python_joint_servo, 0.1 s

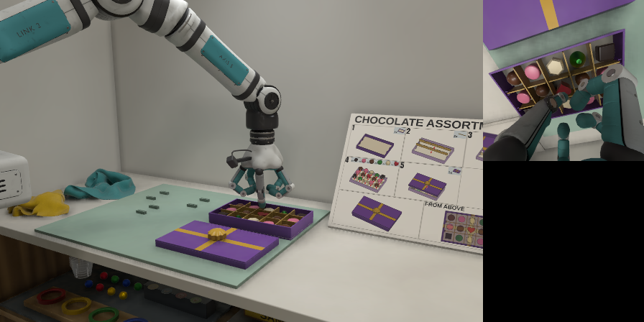R joints 16 55 73 0 52 -46, 689 -180 61, 0 0 -100, 87 49 0, 20, tips 0 0 146, 26 -8 108, 16 22 108, -16 22 108, -26 -8 109. Torso joints 734. Base. Camera -159 -847 401, 74 64 -21, 65 -76 -1
arm.servo_j([0.281, 0.955, 1.283, 0.005, 0.904, -0.798])
arm.gripper.move(0.020)
arm.move_thumb(0.000, 0.000, 0.146)
arm.move_index(0.026, -0.008, 0.108)
arm.move_middle(0.016, 0.022, 0.108)
arm.move_ring(-0.016, 0.022, 0.108)
arm.move_little(-0.026, -0.008, 0.109)
torso.move(0.734)
base.move(0.000, 0.000, 0.000)

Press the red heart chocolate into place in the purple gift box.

arm.servo_j([0.277, 0.981, 1.258, 0.005, 0.904, -0.794])
arm.move_thumb(0.000, -0.001, 0.147)
arm.move_middle(0.016, 0.022, 0.109)
arm.move_ring(-0.015, 0.022, 0.109)
